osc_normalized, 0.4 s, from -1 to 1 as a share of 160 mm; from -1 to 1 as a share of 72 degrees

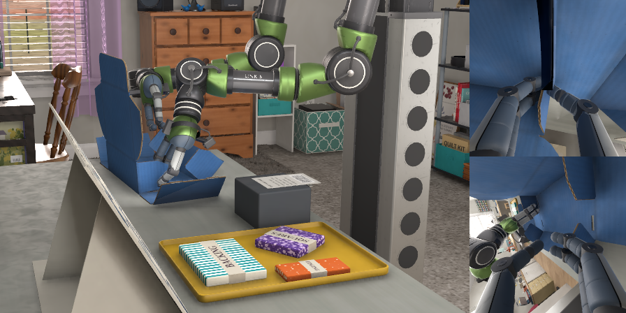R 478 -125 115, 12 83 -55, -8 -55 -83, 10, tips 0 -15 146, 12 14 147, -12 10 145. L 547 97 28, 39 -13 -91, 5 99 -12, 0, tips 0 5 143, 12 -9 147, -12 -7 146. Base. Camera 1028 1551 454, -40 -88 -24, -91 41 1

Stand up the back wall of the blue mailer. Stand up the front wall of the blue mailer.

[0.129, 0.010, -0.047, 0.000, 0.000, 0.000, 0.79, 0.000, 0.000, 0.000, 0.000, 0.000, 0.000, 0.000, 0.016, 0.010, 0.000, 0.000, 0.000, 0.000, 0.000, 0.000, 1.00, 0.000, 0.000, 0.000, 0.000, 0.000, 0.000, 0.000, 0.000, 0.000, 0.000, 0.000, 0.000]
